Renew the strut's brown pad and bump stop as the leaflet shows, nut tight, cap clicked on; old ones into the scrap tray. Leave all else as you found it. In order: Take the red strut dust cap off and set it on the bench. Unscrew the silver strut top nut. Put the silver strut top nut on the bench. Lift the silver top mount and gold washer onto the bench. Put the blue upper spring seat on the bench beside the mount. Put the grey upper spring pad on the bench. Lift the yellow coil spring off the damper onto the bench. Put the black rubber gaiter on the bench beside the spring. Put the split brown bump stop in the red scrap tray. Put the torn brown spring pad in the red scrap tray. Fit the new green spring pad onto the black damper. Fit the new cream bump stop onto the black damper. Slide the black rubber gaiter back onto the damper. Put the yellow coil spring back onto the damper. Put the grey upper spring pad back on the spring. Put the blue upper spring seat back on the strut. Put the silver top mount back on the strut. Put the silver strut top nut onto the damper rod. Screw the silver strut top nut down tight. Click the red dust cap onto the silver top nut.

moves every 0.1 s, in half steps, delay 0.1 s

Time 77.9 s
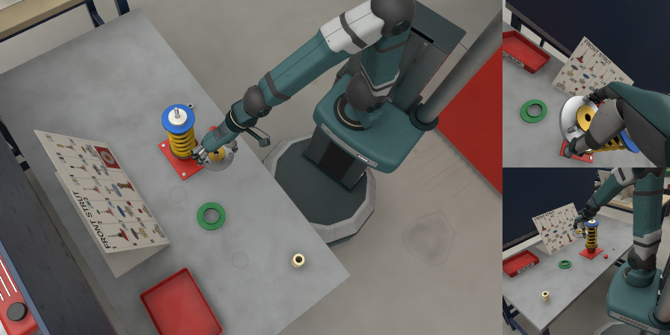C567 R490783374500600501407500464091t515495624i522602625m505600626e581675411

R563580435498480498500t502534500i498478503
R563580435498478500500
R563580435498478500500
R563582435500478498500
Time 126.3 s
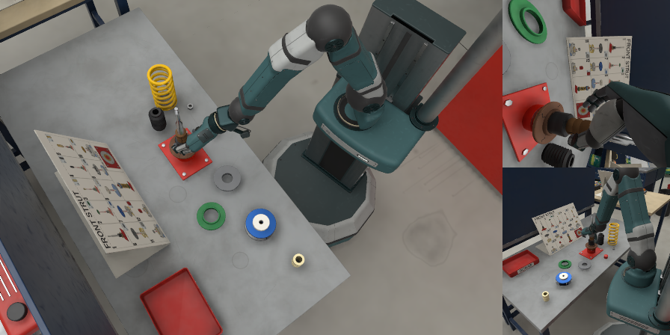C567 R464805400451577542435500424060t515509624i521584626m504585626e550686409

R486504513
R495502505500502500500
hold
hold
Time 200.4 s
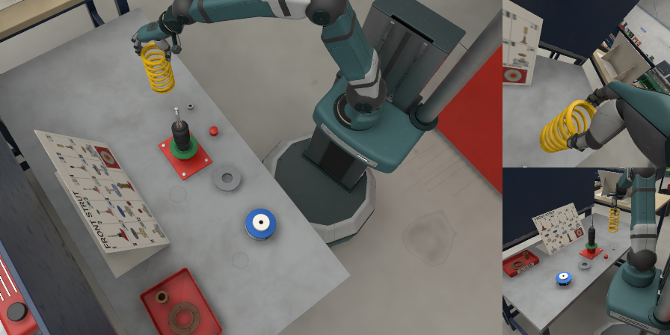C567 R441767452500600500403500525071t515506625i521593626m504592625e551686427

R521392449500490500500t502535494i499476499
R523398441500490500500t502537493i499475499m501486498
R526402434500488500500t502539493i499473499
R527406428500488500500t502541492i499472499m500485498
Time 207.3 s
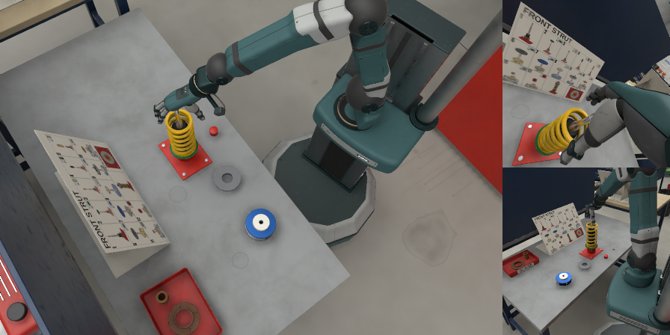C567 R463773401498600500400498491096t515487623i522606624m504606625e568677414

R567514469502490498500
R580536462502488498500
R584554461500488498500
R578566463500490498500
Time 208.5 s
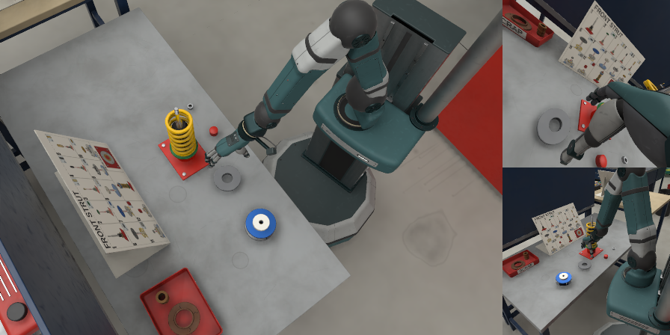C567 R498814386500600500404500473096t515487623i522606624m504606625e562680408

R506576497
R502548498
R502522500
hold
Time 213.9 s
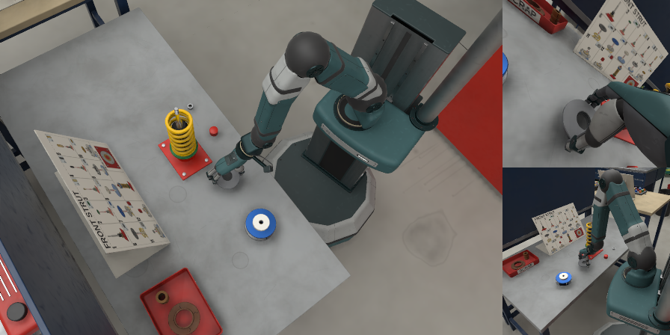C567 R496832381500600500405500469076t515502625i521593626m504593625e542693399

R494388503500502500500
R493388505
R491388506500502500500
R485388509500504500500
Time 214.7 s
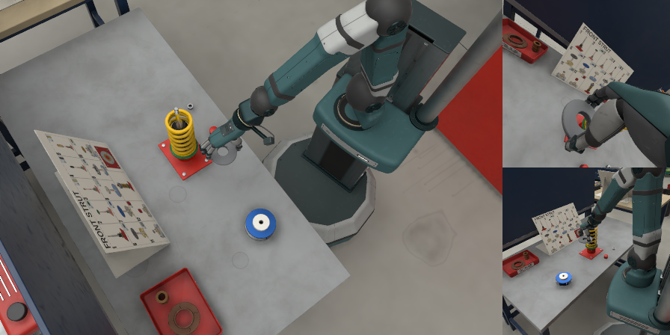C567 R492787383500600500404500473075t515502625i521592626m504593625e581674413

R456402527500508500500
R448408534500510500500t501522499i500485500m500491499
R437416541500512500500
R426430549500514500500
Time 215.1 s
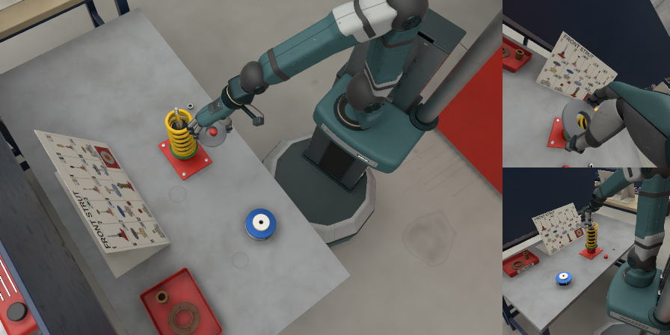C567 R484766388500600500402500479075t516502625i521592626m504592625e588674415

R418446552500514500500
R419468554500514500500
R426486551500512500500
R444510539500508502500
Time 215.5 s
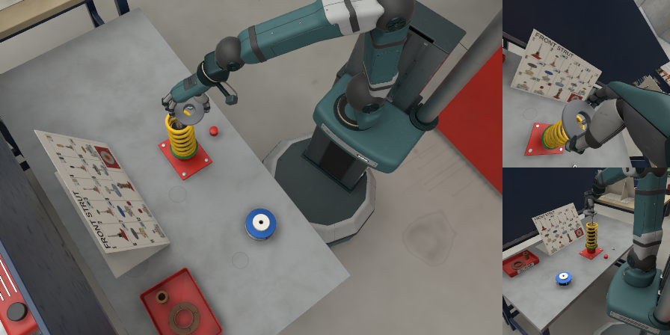C567 R468755398501600500401500489074t516502625i521591626m504592625e580675415

R464534525500504502500
R484564513500502502500
R495582505
R500576502
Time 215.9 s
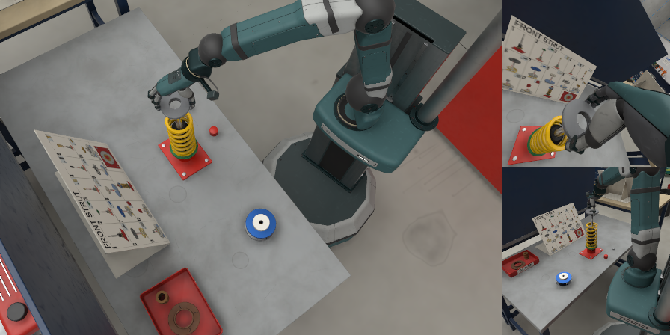C567 R460761404500600500400500493074t516502625i521591626m504592625e571677415

R500558502
R502542502
R500532500
R500520500
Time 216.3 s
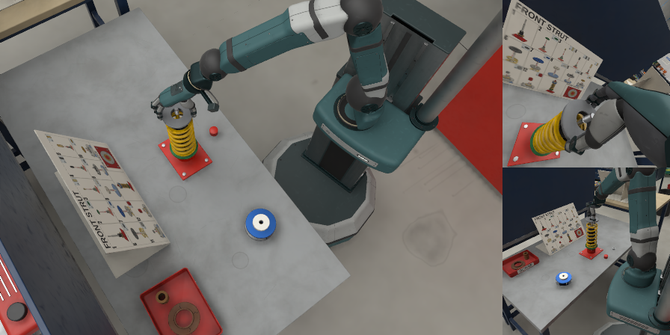C567 R460774404500600500400500493076t516501625i521592626m504592625e565678414

hold
hold
hold
hold
hold
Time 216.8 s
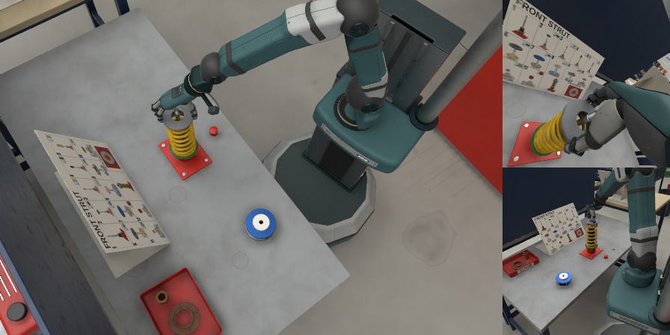C567 R460777404500600500400500493080t516499624i521593626m504594625e564679414

hold
R502510498
R502520498
R502524498
R502522500
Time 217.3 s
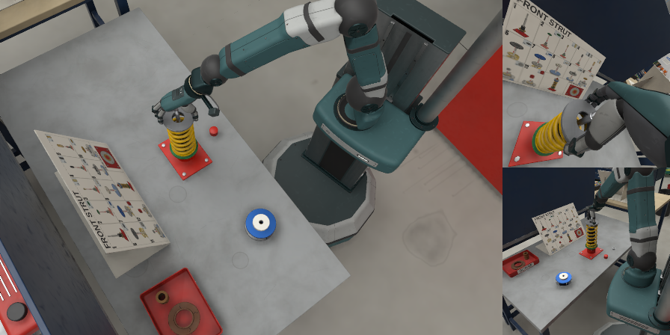C567 R460779403500600500400500493082t516497624i522594626m503594625e563679414

R502514500
hold
hold
Rt500521501i499488501m501493500
Rt500507501i500496500m500497500
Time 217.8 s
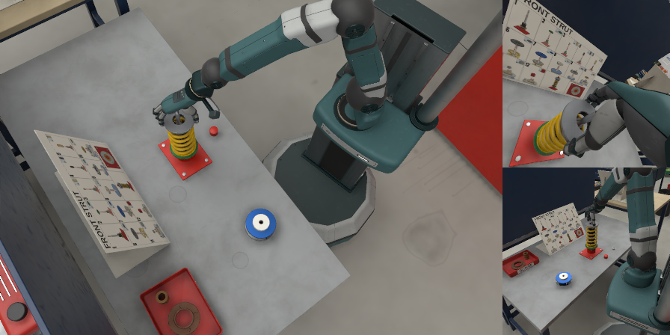C567 R460782403500600500400500493083t516497624i522594626m504595625e562680414

Rt500499500i500501500m500501500
Rt500497500i500503500m500503500
Rt500496500i500505500m500505500
R500500500t500491498i500510498m500512500
Rt500493499i499508499m500509500
Rt500496499
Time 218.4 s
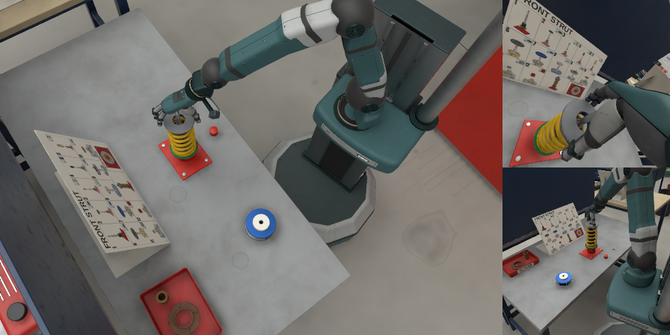C567 R460782403500600500400500493096t515489623i522603625m503604625e562680414

Rt500500501m501501500
hold
hold
hold
R500498500
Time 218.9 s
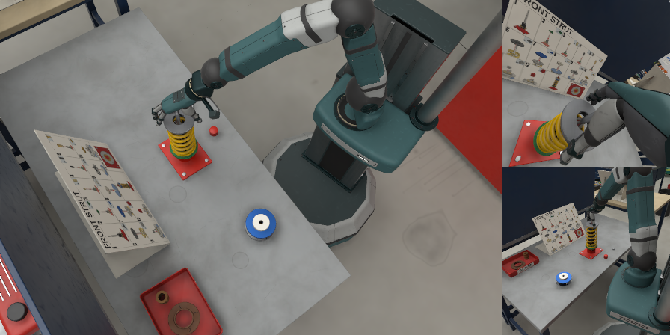C567 R460782403500600500400500493096t516487623i521606624m504607625e562680414

R500484500
R500468500
R507450495500498500500
R517446484500496500500
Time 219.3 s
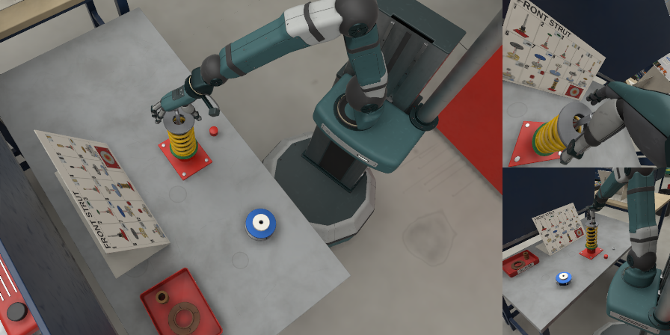C567 R460777403500600500400500493096t516488623i521606624m504607625e563679414

R531464470500494500500
R547494456500490500500
R561522446500486498500
R571540435500484498500
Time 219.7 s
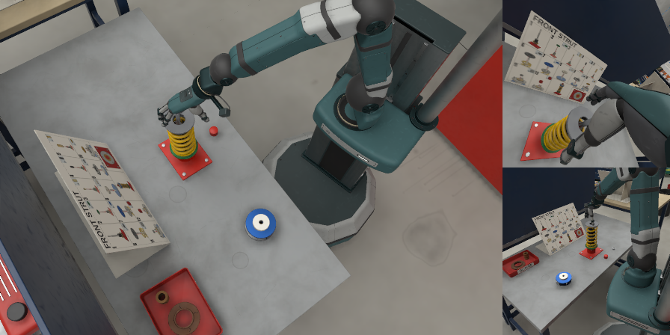C567 R467772397499600500401499487096t516488623i521606624m504607625e571676414

R574548431500482500500
R574550429500480500500
R576550427500478500500
R576550427500478498500
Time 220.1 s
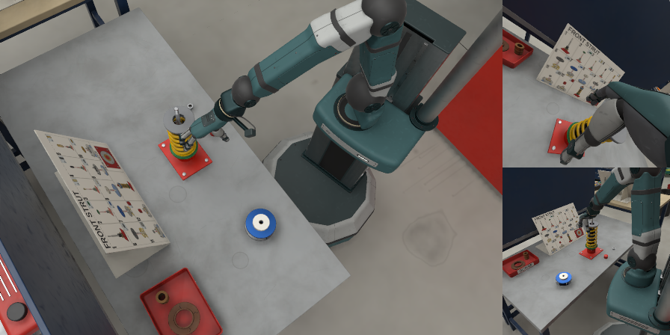C567 R482782383499600500403500474096t516488623i521606624m504607625e577675412

R576550427500478498500
R576550427498478498500
R578550426498476500500
R578550426500474500500
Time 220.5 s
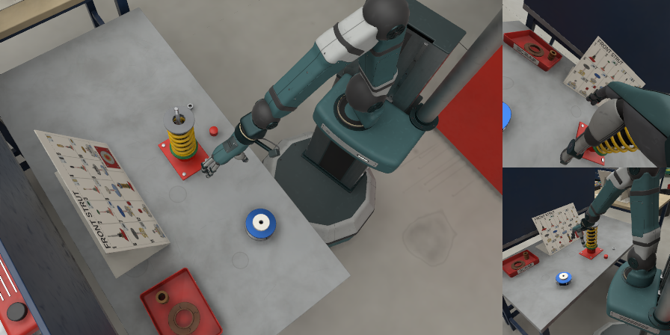C567 R498792370500600500409500459096t516488623i521606624m504607625e578675410

R578550426500474498500
R576552427500474498500
R576554427498474498500
R572560429498474500500
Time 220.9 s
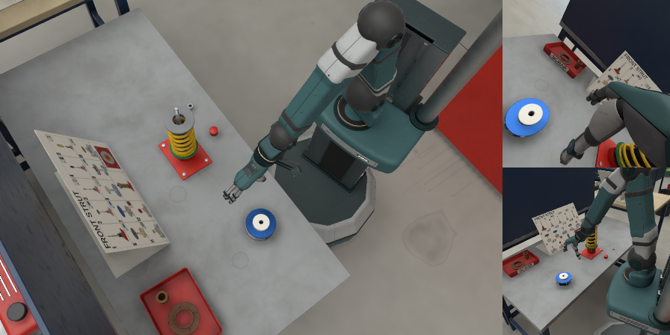C567 R513803356500600501418500443096t516488623i521606624m504607625e575676404

R560574442500478500500
R545582457500484498500
R526572475
R514550487
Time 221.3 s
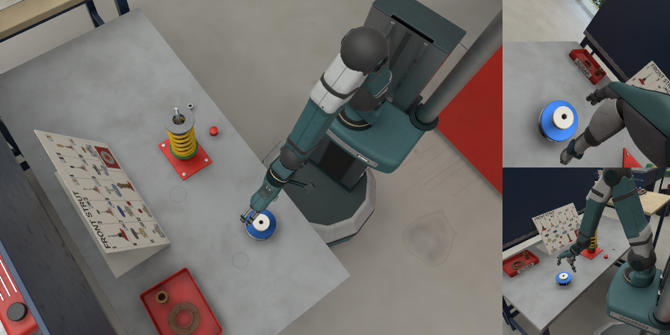C567 R523817346500600501427501432096t516488623i521606624m504607625e567682392

R505524495498498500500
hold
hold
hold
hold
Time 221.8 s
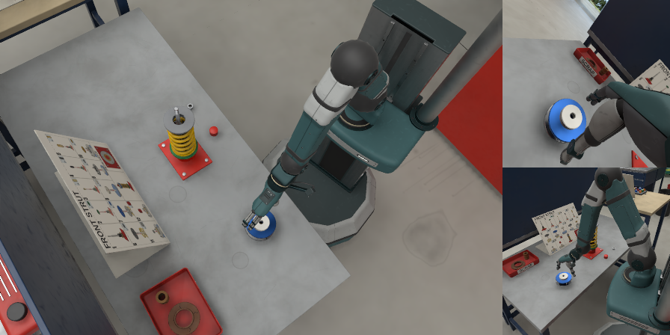C567 R524822345500600500427500431096t516488623i521606624m504607625e562686386

hold
R500500500
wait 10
R500512488500498500500
R498524478500496500500
R497538476500496500500
R499544482
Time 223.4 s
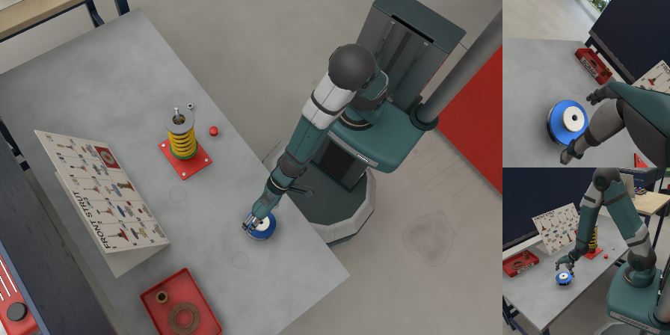C567 R524824343500600500428500430096t516488623i521606624m504607625e560687384

R500542490500498500500
R499532496
R500518500
R500506500
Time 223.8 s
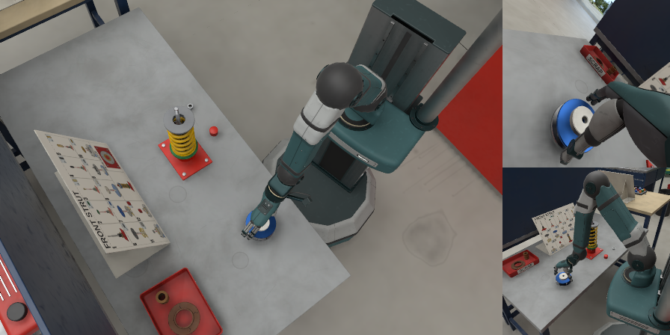C567 R523833340500600500429500429096t516488623i521606624m504607625e555694377

hold
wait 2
Rt500507501i500495501m500496500
Rt500509501i500492501m500495500
Rt499508501i500493501m500495500
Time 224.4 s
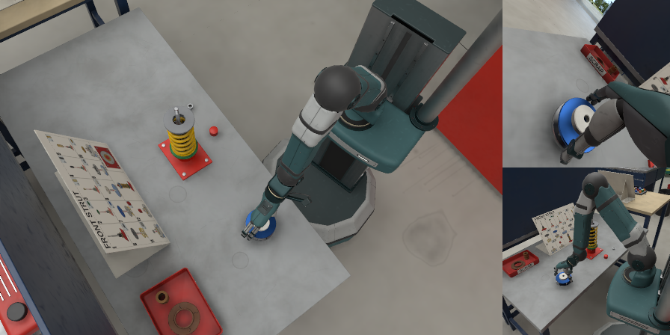C567 R523833340500600500429500429096t516489623i521604625m504606625e554694376

Rt499501500i500499500m500495500
Rm500495500
Rt500500501m500495500
Rt500511502i500494501m500498500
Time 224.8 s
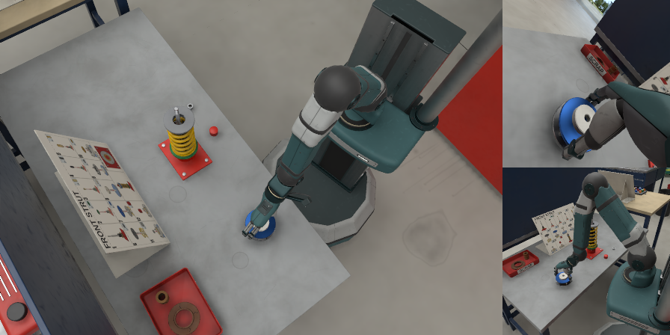C567 R523833340500600500429500429093t515492623i521601625m504600625e554695376

Rt501521502i500488502m500496500
Rt501530501i500483502m500493500
Rt501528501i499482502m500491501
hold
Rm500490501
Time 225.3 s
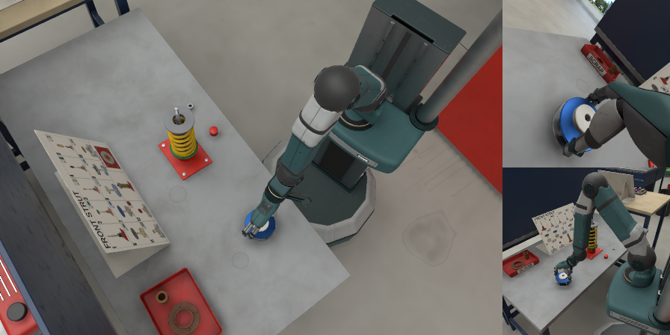C567 R523833340500600500429500429089t515496624i522600625m504600625e554695376

Ri499481502
hold
R500494500
R500484500
R500476500
R500468500
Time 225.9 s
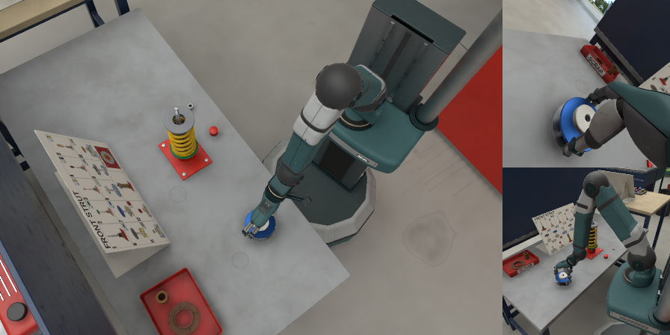C567 R523832340500600500429500429089t516496624i522599625m504600625e555694377

R500462502
R498454502500502500500
R490440510500504500500
R481428518500508500500
